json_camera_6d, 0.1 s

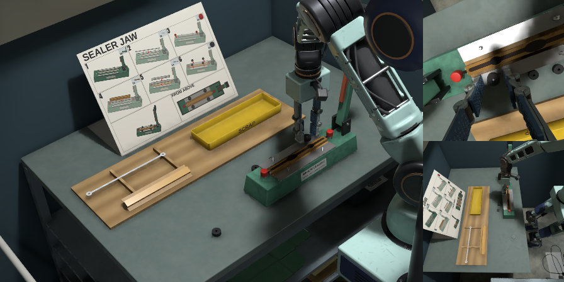R 247 -23 1730, 8 78 62, -84 38 -38, 36. Base. Camera 1151, -8 -79 -61
{"arm": {"position": [0.247, -0.023, 1.730], "rotation": [0.536, 0.488, -0.689, -0.841, 0.383, -0.383], "gripper": 0.036}, "base": [0.000, 0.000, 0.000]}

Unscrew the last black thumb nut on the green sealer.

{"arm": {"position": [0.247, -0.024, 1.730], "rotation": [0.537, 0.489, -0.688, -0.840, 0.383, -0.384], "gripper": 0.011}, "base": [0.000, 0.000, 0.000]}
